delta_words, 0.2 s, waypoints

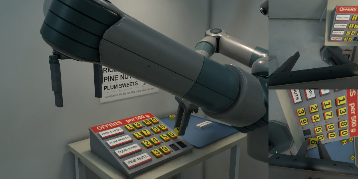R 193 404 1076, -16 96 21, -25 -25 94, 39. L -163 175 739, 0 100 0, 68 0 73, 128. Base. Camera 510, 0 20 98, 100 2 0

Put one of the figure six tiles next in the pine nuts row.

R left 18 down 28 near 39 tipaway 5 ccw 20 tipright 3 close 6 L right 0 tipaway 0 B500500500
